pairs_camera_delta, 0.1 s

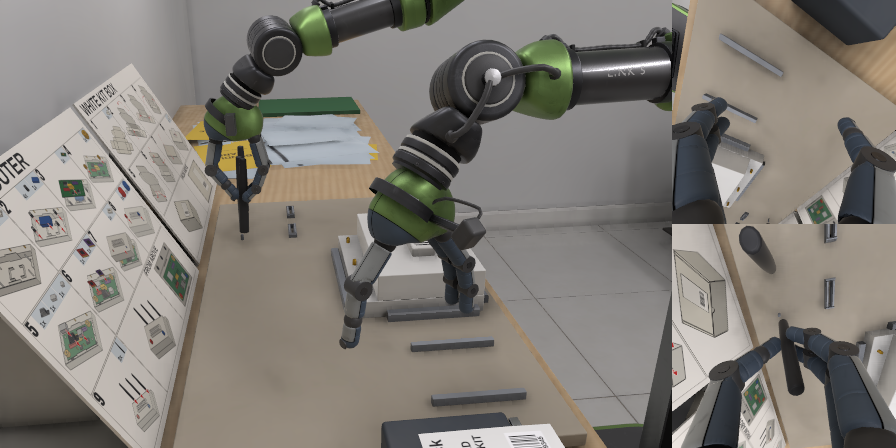R -153 -54 1009, 4 92 38, 100 -5 2, 4, tips 0 -10 145, 12 11 146, -12 10 147. L 74 92 640, 1 93 38, -85 21 -48, 122, tips 0 70 145, 12 -69 146, -12 -69 146. Base. Camera 435, -1 -93 -38

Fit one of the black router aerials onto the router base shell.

R: position x=+40 y=+3 z=-51 rotation rx=-0.1 ry=-4.6 rz=-1.9 grip=-4 thumb thumb_x=+0 thumb_y=+12 thumb_z=-6 index index_x=+0 index_y=-10 index_z=-4 middle middle_x=+0 middle_y=-11 middle_z=-4 | L: position x=+0 y=+0 z=+0 grip=-1 thumb thumb_x=+0 thumb_y=+0 thumb_z=+0 index index_x=+0 index_y=+0 index_z=+1 middle middle_x=+0 middle_y=+0 middle_z=+0
